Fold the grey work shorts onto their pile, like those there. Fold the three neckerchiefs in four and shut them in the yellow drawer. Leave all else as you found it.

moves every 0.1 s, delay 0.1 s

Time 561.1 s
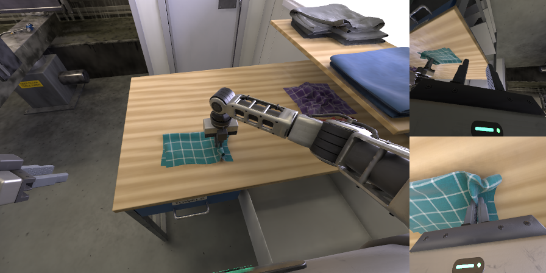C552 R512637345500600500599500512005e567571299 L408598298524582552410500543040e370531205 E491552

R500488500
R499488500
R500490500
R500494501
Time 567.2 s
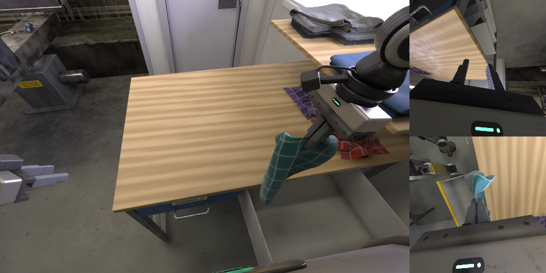C552 R556577302487599498483500599003e622533266 L408598298524582552410500543040e370531205 E491552

R514501490500491500500
R510501493500494500500
R506500496500497500500
hold
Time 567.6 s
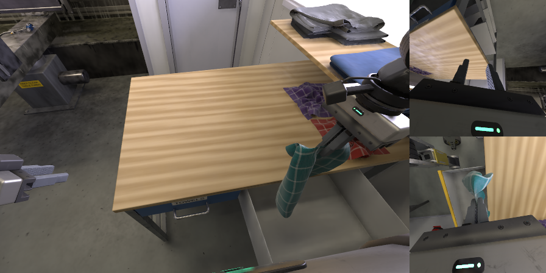C552 R561578298487599496471500596003e625529257 L408598298524582552410500543040e370531205 E491552

R500500500
hold
hold
hold
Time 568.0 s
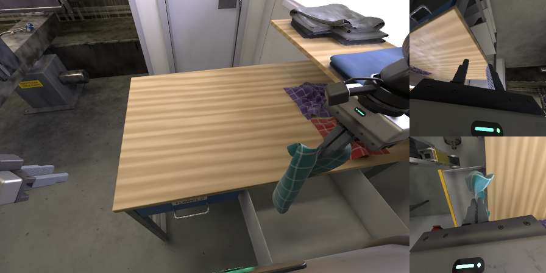C552 R561578298487599496471500596003e625528256 L408598298524582552410500543040e370531205 E491552

hold
E496500
E478503
E453508
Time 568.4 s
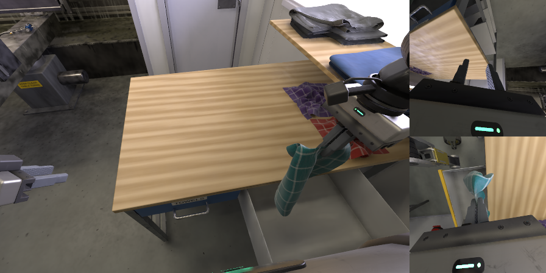C552 R561578298487599496471500596003e625528257 L407598297524582552409500542040e371531204 E491552

E434511
E436511
hold
hold
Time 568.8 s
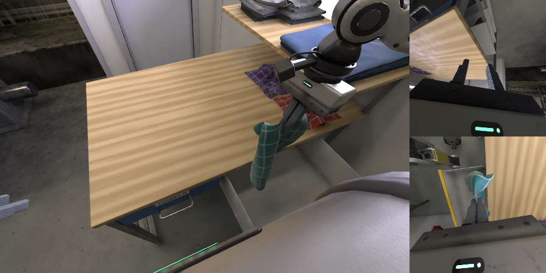C555 R540577313488599493447500585003e613527290 L393598272509582556401500517040e382530172 E476554

hold
hold
hold
hold
hold
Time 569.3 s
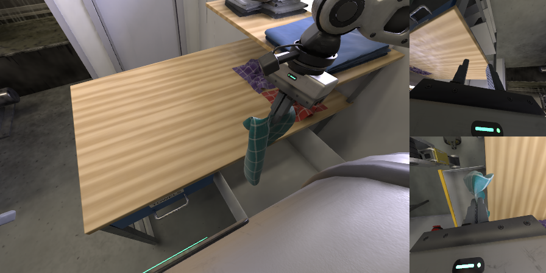C555 R538577314489599492445500583003e612527293 L392597269508582557401500514040e383530169 E474554

hold
hold
hold
R500504500
R500510500
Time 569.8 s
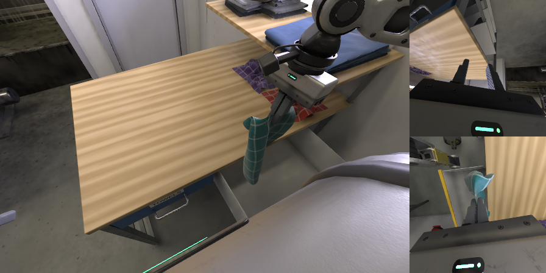C555 R538577314489599492445500583003e612527293 L392597269508582557401500514040e383530169 E474554

R500516501
R499520502
R498523504
R497525505
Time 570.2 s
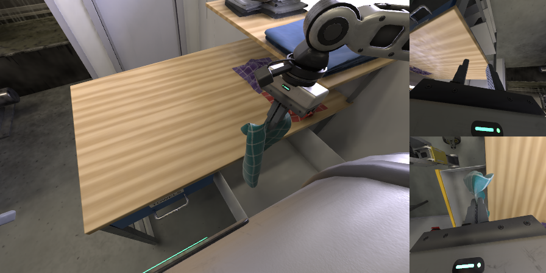C555 R538584315489599492444500583003e612528293 L392597269508582557401500514040e383530169 E474554

R497524506
R497522507
R495518509
R493516512501500499500
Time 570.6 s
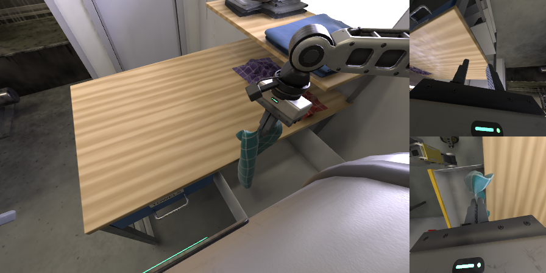C555 R537594318489599492445500583003e610531295 L392597269508582557401500514040e383530169 E474554

R491514516
R489513519501500498500
R487513521501500498500
R486512522502500498500
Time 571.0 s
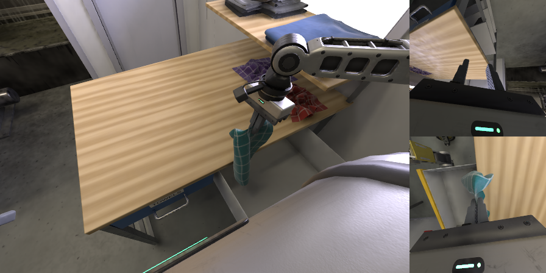C555 R533600325491599493444501583003e605537301 L392597269508582557401500514040e383530169 E474554

R487512522
R487513521501500499500
R488514519501500499500
R488514518502500498500
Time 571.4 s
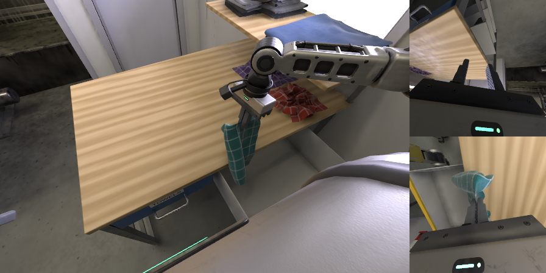C555 R527606334493600495445501583003e598543308 L392597269508582557401500514040e383530169 E474554

R488515518
R487515517501500499500
R488516517501500499500
R488516517502500498500
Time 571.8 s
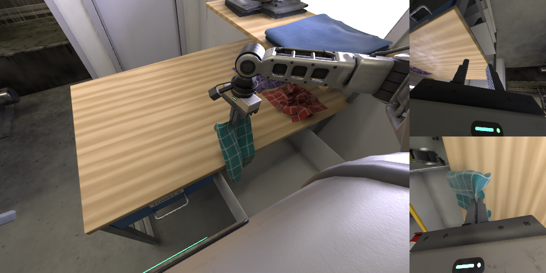C555 R522612341495600496445501583003e591549313 L392597269508582557401500514040e383530169 E474554

R488516516
R488516516501499499500
R488517516501500499500
R488517516502500499500
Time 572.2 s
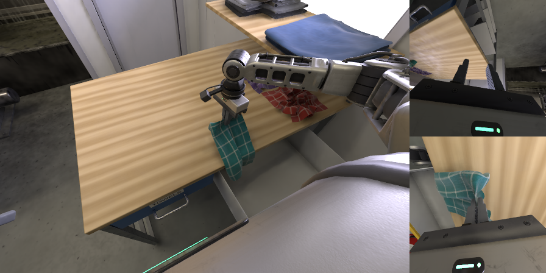C555 R516620349497600498444501583003e581554317 L392597269508582557401500514040e383530169 E474554

R488517515502500499500e481506507
R488517514501500499500
R489516514501500499500
R491514511501500499500
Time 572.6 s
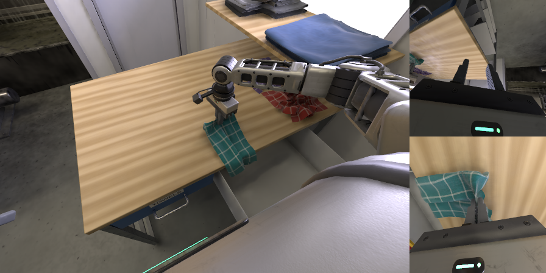C555 R512627355499600499444500583003e574556319 L392597269508582557401500514040e383530169 E474554

R493511508
R495507506
R498504503
hold
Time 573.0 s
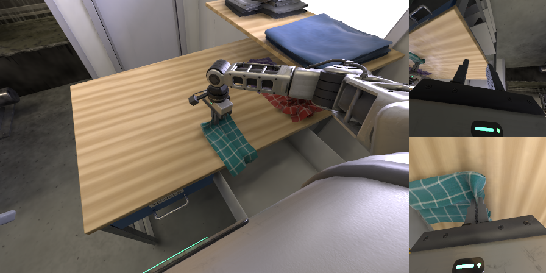C555 R509631358500600500444500583003e569559320 L392597269508582557401500514040e383530169 E474554

hold
hold
hold
hold
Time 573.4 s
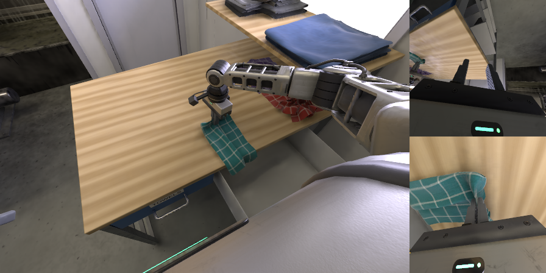C555 R509631358500600500444500583003e568559320 L392597269508582557401500514040e383530169 E474554

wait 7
R499503501
R499505502
R499506503
R499505503
R499504501
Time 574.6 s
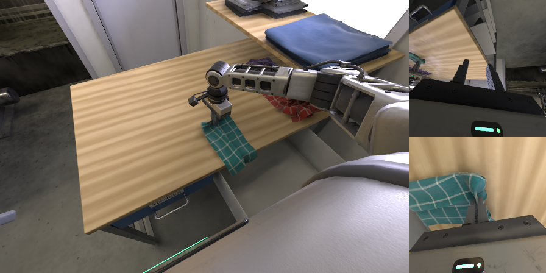C555 R509633359500600500444500583003e567560320 L392597269508582557401500514040e383530169 E474554

hold
hold
hold
hold
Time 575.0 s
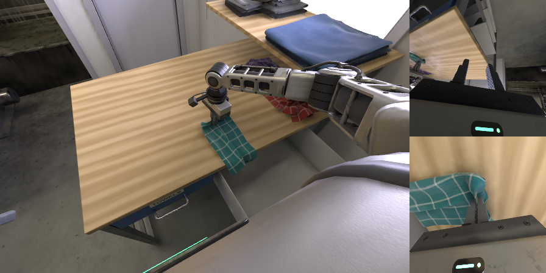C555 R509633359500600500444500583003e567560320 L392597269508582557401500514040e383530169 E474554

hold
R499501502500500500510
R498503504500500500527
R496504506
R495503509500500500526
